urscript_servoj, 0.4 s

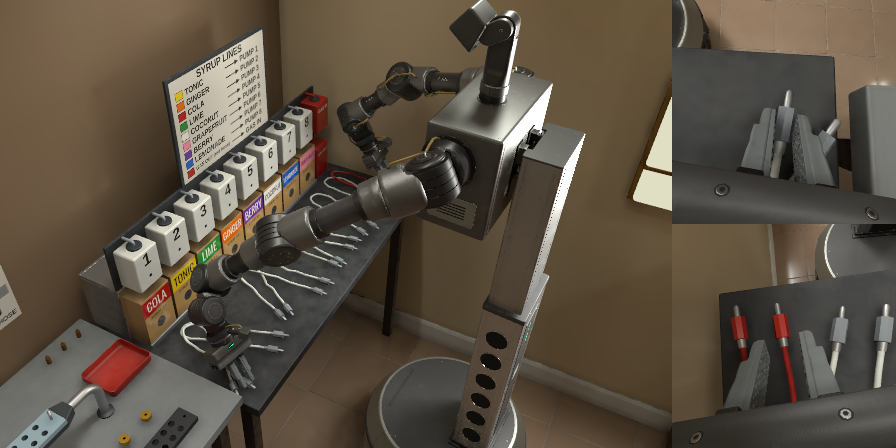R joints 78 15 -139 49 -74 40 111, 470 -351 77, -56 -9 -82, -18 98 1, 28. L joints 63 31 -143 27 -68 42 87, 374 579 16, -56 6 -83, 11 99 0, 17. Torso joints 859. Camera -325 1288 1295, 41 -67 -62, -84 -53 1
servoj([1.3614, 0.2537, -2.4316, 0.8489, -1.2941, 0.6902, 1.9425]) # right
rq_move(190) # right
servoj([1.0952, 0.5395, -2.4942, 0.4752, -1.1941, 0.7379, 1.5270]) # left
rq_move(216) # left
set_torso([0.859])

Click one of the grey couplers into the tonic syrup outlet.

servoj([1.3211, 0.2297, -2.4713, 0.7639, -1.2723, 0.7272, 1.9130]) # right
servoj([1.0955, 0.5388, -2.4950, 0.4749, -1.1944, 0.7388, 1.5273]) # left
rq_move(255) # left
